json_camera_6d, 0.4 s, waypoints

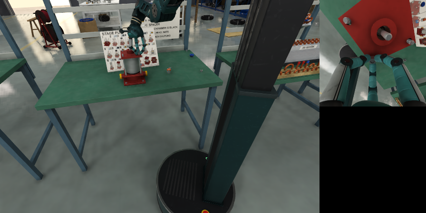R -134 -345 997, 7 77 63, 72 -48 50, 12, tips 0 -15 152, 12 7 152, -13 7 152. Base. Camera 1328, -3 -79 -62
{"arm": {"position": [-0.134, -0.345, 0.997], "rotation": [-0.688, -0.425, 0.588, 0.723, -0.475, 0.502], "gripper": 0.012, "thumb": [0.000, -0.015, 0.152], "index": [0.012, 0.007, 0.152], "middle": [-0.013, 0.007, 0.152]}, "base": [0.000, 0.000, 0.000]}

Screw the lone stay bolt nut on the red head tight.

{"arm": {"position": [-0.132, -0.345, 0.997], "rotation": [0.159, -0.604, 0.781, 0.985, 0.047, -0.165], "gripper": 0.000, "thumb": [0.000, -0.005, 0.147], "index": [0.001, 0.000, 0.145], "middle": [0.001, -0.001, 0.144]}, "base": [0.000, 0.000, 0.000]}
